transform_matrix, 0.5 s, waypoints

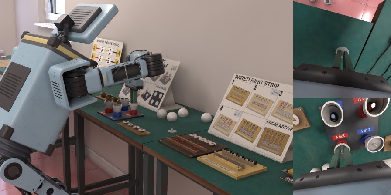R 500 -44 76, 0 1 -100, 7 100 1, 14. L 437 386 15, 1 0 -100, 7 100 0, 8. Base. Camera -689 -1739 603, 58 78 -24, 80 -60 1
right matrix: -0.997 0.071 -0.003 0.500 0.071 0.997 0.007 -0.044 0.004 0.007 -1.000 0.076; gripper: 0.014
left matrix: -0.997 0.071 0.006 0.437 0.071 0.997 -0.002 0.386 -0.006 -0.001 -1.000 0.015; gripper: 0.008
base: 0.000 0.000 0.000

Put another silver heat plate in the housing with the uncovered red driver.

right matrix: -0.997 0.071 -0.003 0.499 0.071 0.997 0.007 -0.079 0.004 0.007 -1.000 0.101
left matrix: -0.997 0.071 0.006 0.433 0.071 0.997 -0.001 0.343 -0.006 -0.001 -1.000 0.044; gripper: 0.000
